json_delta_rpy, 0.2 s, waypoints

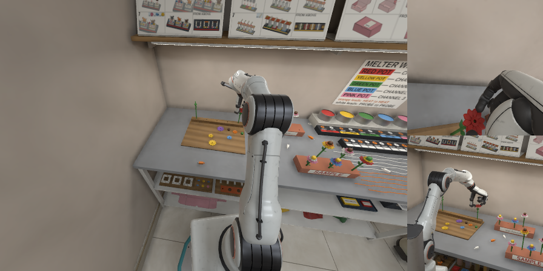R 773 -205 141, 0 0 -100, 59 -80 0, 23, tips 24 35 154, 24 96 156, 9 64 89, -14 61 79, -31 60 72. Base. Camera 23 146 689, 70 -8 -71, -12 -99 0

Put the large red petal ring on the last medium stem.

{"arm": {"position": {"x": -0.1, "y": 0.1, "z": -7.1}, "grip": 0.06, "thumb": {"thumb_x": 0.5, "thumb_y": 5.0, "thumb_z": -1.5}, "index": {"index_x": 0.8, "index_y": -5.0, "index_z": -1.5}, "middle": {"middle_x": 0.1, "middle_y": -0.8, "middle_z": 0.6}, "ring": {"ring_x": -0.2, "ring_y": 0.4, "ring_z": -0.3}, "little": {"little_x": 0.8, "little_y": -0.6, "little_z": 0.8}}, "base": {"forward": 0.2, "left": 0.1, "turn_left": 0.0}}
